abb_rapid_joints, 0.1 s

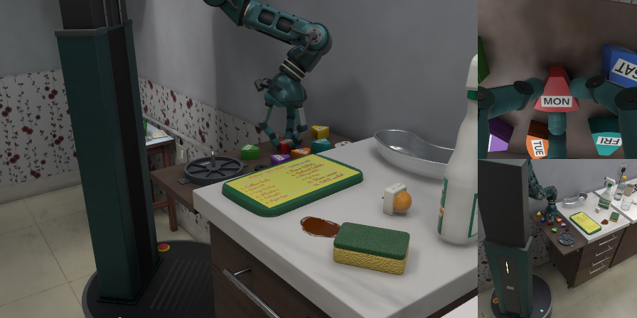R joints 16 22 49 -24 -103 -36, 395 -134 -7, 0 0 -100, 93 37 0, 27, tips 0 -23 152, 19 11 152, -19 11 152. Torso joints 811. Base. Camera 510 -1242 391, -19 91 -37, 98 19 -4
MoveAbsJ [15.8,22.2,48.6,-23.6,-103.5,-36.1], vmax, fine, tool0;
g_MoveTo 27.3;
Set_thumb [0.0,-22.8,151.8];
Set_index [18.7,10.8,151.9];
Set_middle [-18.6,10.7,152.0];
Set_torso [811.0];
Set_base [0.0,0.0,0.0];

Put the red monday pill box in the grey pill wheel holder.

MoveAbsJ [15.8,21.6,50.5,-23.7,-104.7,-36.6], vmax, fine, tool0;
g_MoveTo 12.9;
Set_thumb [0.0,-12.7,147.7];
Set_index [4.9,3.2,145.1];
Set_middle [-4.8,3.1,145.2];
Set_base [0.2,0.0,0.0];
